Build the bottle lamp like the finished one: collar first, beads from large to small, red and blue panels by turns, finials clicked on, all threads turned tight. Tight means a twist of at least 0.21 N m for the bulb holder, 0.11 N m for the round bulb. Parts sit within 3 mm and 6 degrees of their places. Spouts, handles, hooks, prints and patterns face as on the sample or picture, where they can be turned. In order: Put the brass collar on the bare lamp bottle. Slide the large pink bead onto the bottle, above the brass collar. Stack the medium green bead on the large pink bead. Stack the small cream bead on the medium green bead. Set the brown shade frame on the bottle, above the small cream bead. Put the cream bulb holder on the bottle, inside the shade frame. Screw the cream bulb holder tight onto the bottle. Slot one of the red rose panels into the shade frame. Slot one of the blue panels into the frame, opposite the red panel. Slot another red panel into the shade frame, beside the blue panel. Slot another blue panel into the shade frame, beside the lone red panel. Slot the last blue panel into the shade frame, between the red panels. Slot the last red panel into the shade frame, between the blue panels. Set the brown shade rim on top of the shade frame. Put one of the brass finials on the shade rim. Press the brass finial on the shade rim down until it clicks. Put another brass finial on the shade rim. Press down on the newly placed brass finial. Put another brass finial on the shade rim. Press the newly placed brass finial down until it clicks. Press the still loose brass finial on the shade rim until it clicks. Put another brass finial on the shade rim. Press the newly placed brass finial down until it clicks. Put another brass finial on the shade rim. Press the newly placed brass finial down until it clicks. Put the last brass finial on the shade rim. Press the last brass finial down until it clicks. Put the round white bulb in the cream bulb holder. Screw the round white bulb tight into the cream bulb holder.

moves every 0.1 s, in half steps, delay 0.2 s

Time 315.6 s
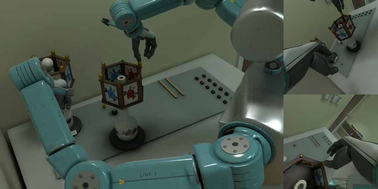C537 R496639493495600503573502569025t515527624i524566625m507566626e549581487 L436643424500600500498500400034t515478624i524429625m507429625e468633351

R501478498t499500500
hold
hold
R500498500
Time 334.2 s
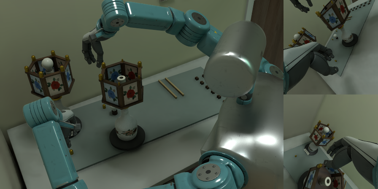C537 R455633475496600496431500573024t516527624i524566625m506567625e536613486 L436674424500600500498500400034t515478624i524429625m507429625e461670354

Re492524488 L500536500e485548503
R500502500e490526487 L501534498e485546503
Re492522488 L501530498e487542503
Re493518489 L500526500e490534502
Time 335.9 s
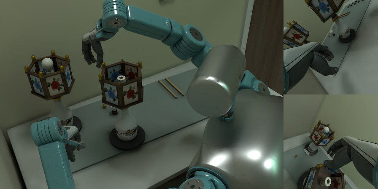C537 R455632475496600496432500573024t516527624i524566625m506567625e533621480 L436687424500600500498500400034t515478624i524429625m507429625e456688355

R529452531501490498500e525474505 L478492546t500495500i500502500m500502500
R545452555501486498500 L469514570t500490498i500505499m500505499
R560462572501482498500 L463536583502500501500t500502500i500500501m500500501
R570472582501482498500 L459552588i500499501m500499501
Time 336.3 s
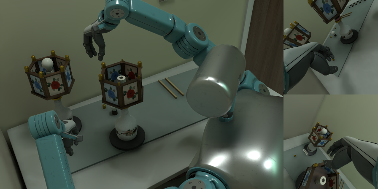C537 R459624479497600497428500570024t516527624i524566625m506567625e538617482 L433685430500600500498500400027t516473624i524431625m507431625e454683361

R574480583501482498500 L460558584
R574488583503482497500 L461566579m500499500
R574496583503482497500e566510584 L465570575
R574504583501482498500e569516580 L473570558
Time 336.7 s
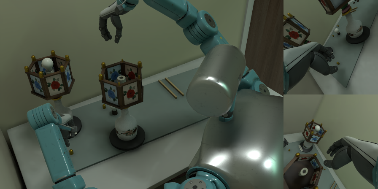C537 R476619499498600498419500558024t516527624i524566625m506567625e550616503 L424697450501600500498500400029t515476624i524431626m507431626e455683375

R571512581501482498500e566524574 L483564537500502503500
R556530564503484497500e555534565 L489550520
R539542544501488498500 L495532509502500501500
R519540524500492497500 L499516502
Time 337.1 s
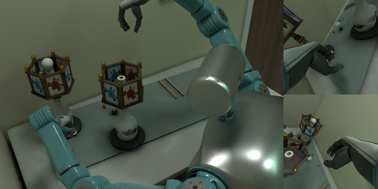C537 R489620514499600499413499548024t516527624i524566625m506567625e564621518 L420709459500600500497500400030t515476624i524431626m507431625e458685383

R508528509
R502516501
R500506500500500500500
hold
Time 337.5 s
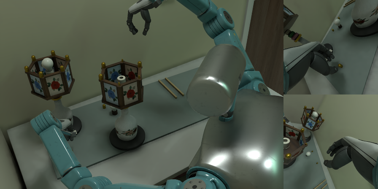C537 R493628518500600500410500544024t516527624i524566625m506567625e568626524 L420712459500600500497500400030t515476624i524431626m507431625e458687383

hold
hold
L502508501
L502516501
L502530501
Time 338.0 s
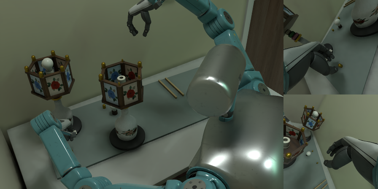C537 R493628518500600500410500544024t516527624i524566625m506567625e568626524 L420712460500600500497500400030t515476624i524431626m507431625e458687383

L500540500
L500544500
L500540500
L500530500
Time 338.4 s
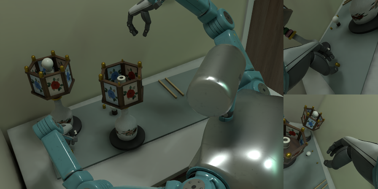C537 R493628518500600500410500544024t516527624i524566625m506567625e568626524 L420721460500600500497500400030t515476624i524431626m507431625e459691382

L500520500
L500510500
hold
hold
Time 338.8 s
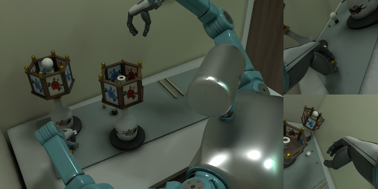C537 R493628518500600500410500544024t516527624i524566625m506567625e568626524 L420725460500600500497500400030t515476624i524431626m507431625e460693382

hold
Lt500496501i500507500m500505500
hold
Lt500495500i500507500m500506500
Lt500494500i500507500m500506500
Lt500494500i500507500m500506500
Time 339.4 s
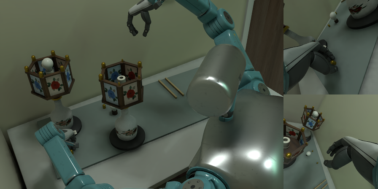C537 R493628518500600500410500544024t516527624i524566625m506567625e568626524 L420725460500600500497500400020t516472625i524438626m507436626e460693382

Lt500495500i500507500m500506500
Lt499494499i500508499m500506499
Lt500499500i500502499m500506500
Lt500497499i499504499m500501500
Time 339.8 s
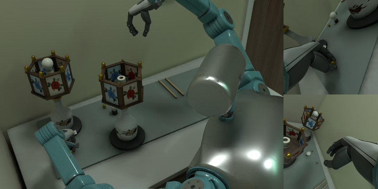C537 R493628518500600500410500544024t516527624i524566625m506567625e568626524 L420725460500600500497500400009t515467625i524444627m507442626e460693382

Lt501492498i499504499m500502499
Lt501488497i498507498m499503498
Lt501490497i498506498
hold
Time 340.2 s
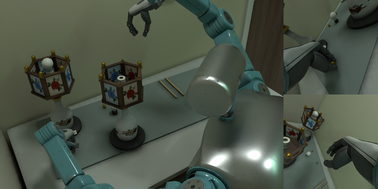C537 R493628518500600500410500544024t516527624i524566625m506567625e568626524 L420725460500600500497500400006t515466625i524446626m507444626e460693382

Lm500503498
Lt502491498
hold
Li499507497
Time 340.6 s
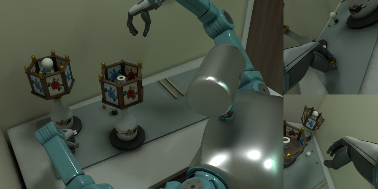C537 R493628518500600500410500544024t516527624i524566625m506567625e568626524 L420725460500600500497500400005t514466624i524446626m506444625e460693382

Lt502491497m500504498
L500492500t503490497
L500484500i498506498
L501468498
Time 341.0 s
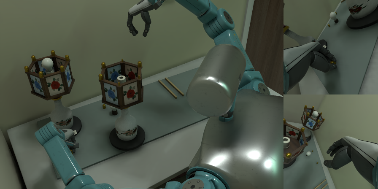C537 R493628518500600500410500544024t516527624i524566625m506567625e568626524 L420724460500600500497500400005t514466624i525447626m506444625e460693382

L503454497
L505436494
L510424488t502489497
L519410480i498508497
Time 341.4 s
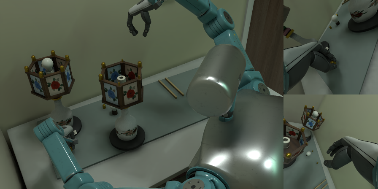C537 R493628518500600500410500544024t516527624i524566625m506567625e568626524 L421715459500600500497500400005t515466624i525446626m506444625e458689382

L529404474
L537402473
L543404476
L549406481
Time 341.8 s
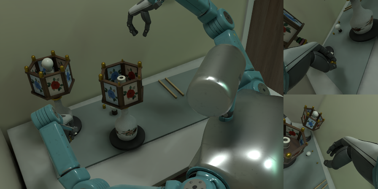C537 R493628518500600500410500544024t516527624i524566625m506567625e568626524 L426695454499600501497501400004t515465624i525447626m506444625e456683379

L554408484
L559408488
L560410492e496448505
L564412498e497436503
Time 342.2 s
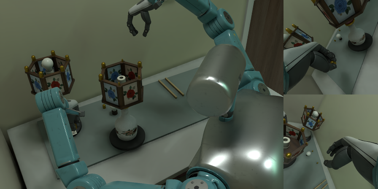C537 R493628518500600500410500544024t516527624i524566625m506567625e568626524 L436678451499600501497501400004t515465624i525447626m506444625e455675378

L566414502e500424500
L569416507e506422499
L570418513e511424509
L571422517e516430521
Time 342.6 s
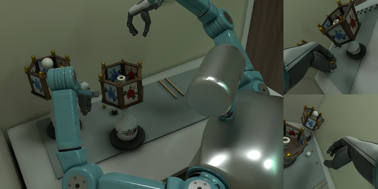C537 R493628518500600500410500544024t516527624i524566625m506567625e568626524 L449660450499600500497500400004t515465624i525447626m506444625e455660378

L575426522e522426520
L578428527e528426526
L580434532
Re500500500 L581444540e538442542
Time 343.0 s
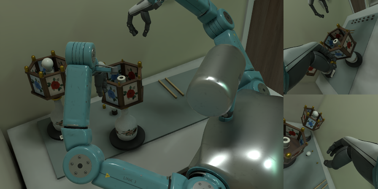C537 R493628518500600500410500544024t516527624i524566625m506567625e568626524 L465643454500600500497500400004t515465624i525447626m506444625e460645383

L583456547e542436531
L579476549t503489497i497508497e538446520
L569496546e530468527
L548518536
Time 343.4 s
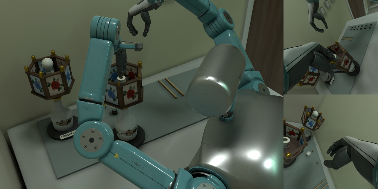C537 R493628518500600500410500544024t516527624i524566625m506567625e568626524 L482632463500600500497500400004t515465624i525447626m506444625e468632390

L528530526
L513528513
L505520504
hold
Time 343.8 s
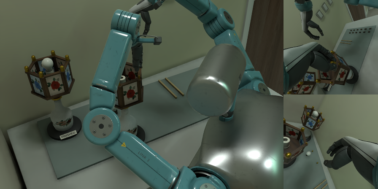C537 R493628518500600500410500544024t516527624i524566625m506567625e568626524 L491636470500600500497500400005t515465624i524446626m506444625e469633393

L498504499
hold
L500500500
hold
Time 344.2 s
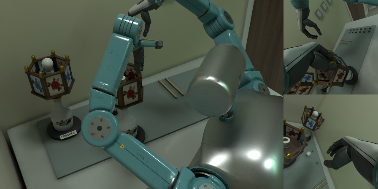C537 R493628518500600500410500544024t516527624i524566625m506567625e568626524 L491638470500600500497500400005t515465624i524446626m506444625e469634393

hold
L500500500
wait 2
L500504500503500500500
L500506500504500501500
L500510500506500502500
L503514500507500501500
L503518500
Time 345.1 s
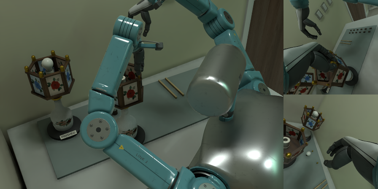C537 R493628518500600500410500544024t516527624i524566625m506567625e568626524 L491639470499600502497502400005t515465624i524446626m506444625e467636392

L500518500
L499516502
L499514502
L500510500
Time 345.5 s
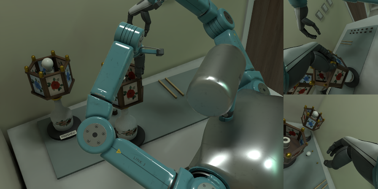C537 R493628518500600500410500544024t516527624i524566625m506567625e568626524 L492643470499600505497505400005t515465624i524446626m506444625e465638391

hold
hold
Lt503492497i498506497m500502499
Lt501497499i499502499m500501500
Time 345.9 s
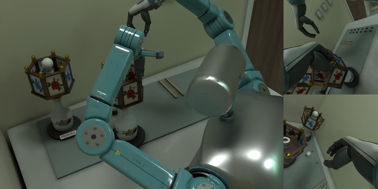C537 R493628518500600500410500544024t516527624i524566625m506567625e568626524 L492644470499600505497505400004t515465624i524446626m506444625e465639391

L500500500502500501500t500501500i500499500m500499500
Lt500501500i500499500m500499500
Lt500502500i500498500m500498500
Lt500502500i500498500m500497500
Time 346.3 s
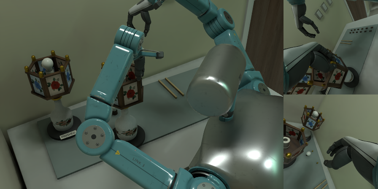C537 R493628518500600500410500544024t516527624i524566625m506567625e568626524 L492644470499600506497506400007t515467625i525445626m506444625e465639391

Lt500505500i500493500m500494500
Lt500506500i499489499m500491500
Lt500504500i499491499m500494500
Li500495500
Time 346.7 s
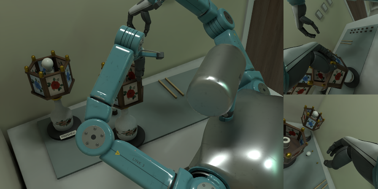C537 R493628518500600500410500544024t516527624i524566625m506567625e568626524 L492644470499600506497506400016t515470625i525440626m506439625e465639391

Li500499500
L500490500
L499480502498500499500
L499470514495500496500
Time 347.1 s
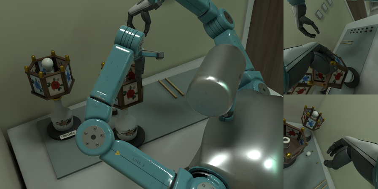C537 R493628518500600500410500544024t516527624i524566625m506567625e568626524 L492644470499600506497506400024t515473624i524433625m506434625e465639391

L499468527494502492500t500499500
L499484530492500491500
L500506523494500492500
L497520510
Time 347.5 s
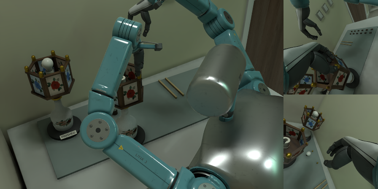C537 R493628518500600500410500544024t516527624i524566625m506567625e568626524 L492638474504600501497501400024t515473624i524434625m506434625e470635396

L496524502
L494532501
L493536502
L493536502
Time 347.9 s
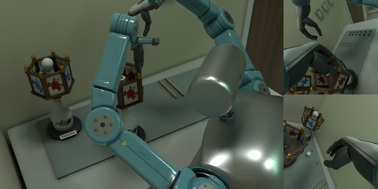C537 R493628517500600500410500544024t516527624i524566625m506567625e568626524 L492639475505600500497500400023t515472624i524434625m506434625e470636397

Lt500503501
L497526507
L497514510t500505502
L500494510
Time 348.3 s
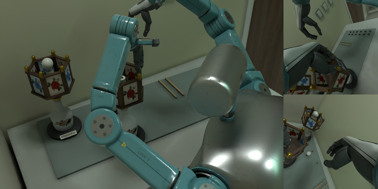C537 R493628517500600500410500544024t516527624i524566625m506567625e568626524 L491639475505600500497500400021t516470623i524434625m506434625e470636397

L499474507
L502464501e516474500
L503470500t499499499
L500484500
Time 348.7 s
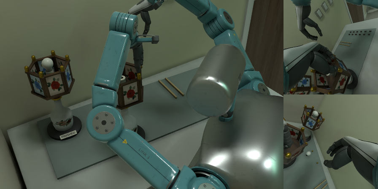C537 R493628518500600500410500544024t516527624i524566625m506567625e568626524 L491635476505600500497500400025t516475625i524434625m506434625e473633399

hold
Lt500499500
hold
hold
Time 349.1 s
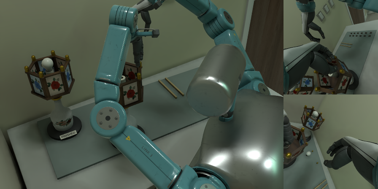C537 R493628518500600500410500544024t516527624i524566625m506567625e568626524 L491633476505600500497500400024t515473624i524434625m506434625e474631399

hold
R497494503t499497500i500503500m500503500 L500490500
R497492507500502500500 L497478495
R492514516500506500500 L488470480
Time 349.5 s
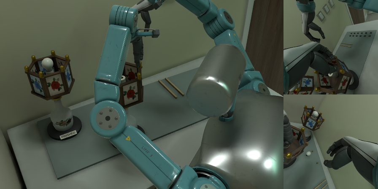C537 R493627518500600500410500544027t515526624i524567625m506568625e568626524 L491632476505600500497500400024t515473624i524434625m506434625e474631399

R486544527500508500500 L474470459499500502500
R479570535500514500500 L459486436e474490440
R478584536500518500500 L450506416500500503500e454504417
R479592535500520500500 L445524406500498503500e447524410
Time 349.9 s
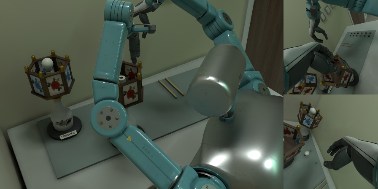C537 R490635523500600500413500550030t515524624i524569625m506569625e568630526 L487627468504600500497500400023t515473624i524434625m506434625e472628393

R480596538500522500500 L445534409
R481598539500522500500 L445540412499500502500
R480596538500522500500e502536517 L447546413497500503500
R481596536500522500500e503536515 L450552416
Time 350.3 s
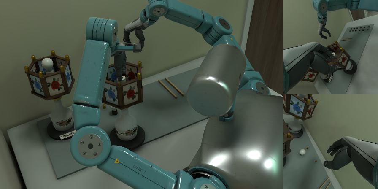C537 R486655531500600500422500562030t515524624i524569625m506569625e569639532 L475634449503600501498501400023t515473624i524434625m506434625e462635374

R481596536500522500500e497536513 L454558424499500502500
R479598535500520500500e493538512 L464562443500500503500e486534457
R481598533500520500500e490538510 L478562461e491544444
R483598533502522501500e489538507 L491546480
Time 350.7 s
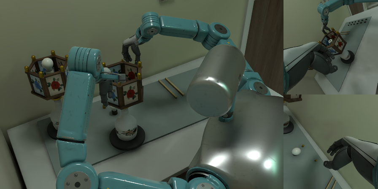C537 R482675539501600499433501574030t515524624i524569625m506569625e568647534 L465646433500600500498500400023t515473624i524434625m506434625e456647359

R483600533502522501500e483540505 L496534492
R481598533500520500500e480542502 L497516500
R486592530500520500500e480536499
R488582521500516500500
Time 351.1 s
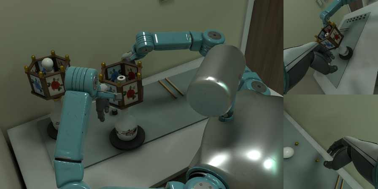C537 R478696546500600500445501583030t515524624i524569625m506569625e564655535 L464653431500600500498500400023t515473624i524434625m506434625e455652353

R490566515502512501500
R495546509
R499528502500502500500
R500512500
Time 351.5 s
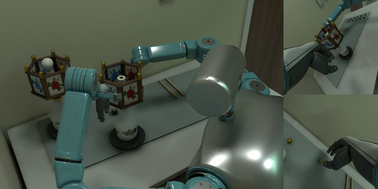C537 R476710549500600500453500588030t515524624i524569625m506569625e561661535 L464653431500600500498500400023t515473624i524434625m506434625e455652353

R500504500
hold
hold
R500500500
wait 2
R500508500
R500516500
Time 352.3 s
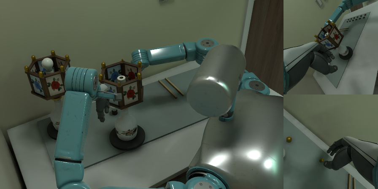C537 R476712549500600500453500588030t515524624i524569625m506569625e561662535 L464653430500600500498500400023t515473624i524434625m506434625e455652353

R500530500
R502540501
R502542501
R500538500
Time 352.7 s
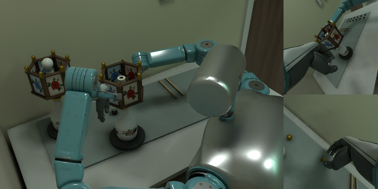C537 R476719549500600500453500588030t515524624i524569625m506569625e561665535 L464653431500600500498500400023t515473624i524434625m506434625e455652353

R500530500
R500520500
R500510500
hold
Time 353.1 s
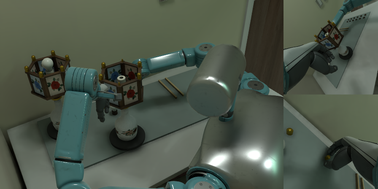C537 R476725549500600500453500588030t515524624i524569625m506569625e561668535 L464653431500600500498500400023t515473624i524434625m506434625e455652353

hold
R500500500t500502500i500498500m500498500
Rt500505500i500496500m500495500
hold
Rt500504500i499496500m500495500
Rt500503500i499496500m500495500
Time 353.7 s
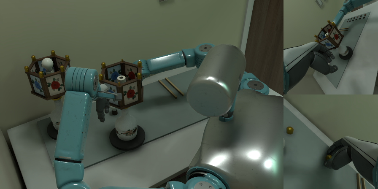C537 R476725549500600500453500588022t515528624i524566625m506565625e561668535 L464653430500600500498500400023t515473624i524434625m506434625e455652353

Rt500503500i500496500m500495500
Rt500503500i500496500m500495500
Rt500503500i500496500m500495500
Rt500503500i500496500m500495500
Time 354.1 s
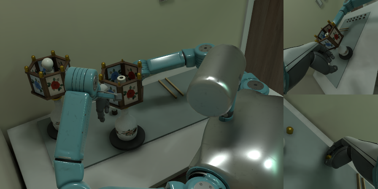C537 R476725549500600500453500588015t515531624i524561625m506560625e561668535 L464653430500600500498500400023t515473624i524434625m506434625e455652353

Rt500504500i500496500m500495500
Rt500499500i500496500m500500499
Rt500501500i499500500m500499499
Rt500506498i499499499m500497498
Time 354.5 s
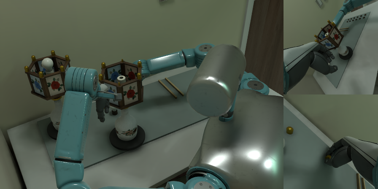C537 R476725549500600500453500588008t515533625i524557625m507556626e561668535 L464653430500600500498500400023t515473624i524434625m506434625e455652353

Rt501511497i499498498m500495498
Rt501508498i500497499m500496499
hold
hold
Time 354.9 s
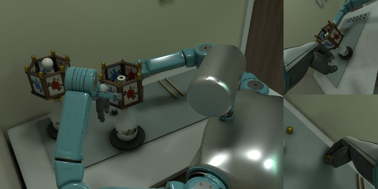C537 R476725549500600500453500588007t515534624i523557625m507555625e561668535 L464653430500600500498500400023t515473624i524434625m506434625e455652353

hold
R500494500e500490500
R500484500
R498468499
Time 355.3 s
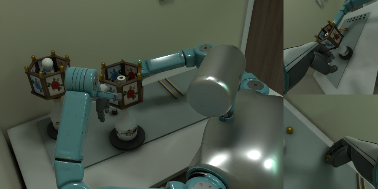C537 R476724549500600500453500588006t516535624i524557625m507555625e561667535 L464653431500600500498500400023t515473624i524434625m506434625e455652353

R498454499500502500500
R498438499500504500500
R497424495500504500500
R493408489500506500500e490456490
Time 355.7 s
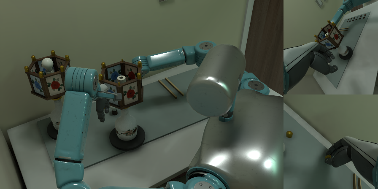C537 R476715549500600500454500589006t516535624i524557625m507555625e561663535 L464653431500600500498500400023t515473624i524434625m506434625e455652353

R491400482500508500500e484448485
R492396475500508500500
R491400467500508500500
R493402458501508498500
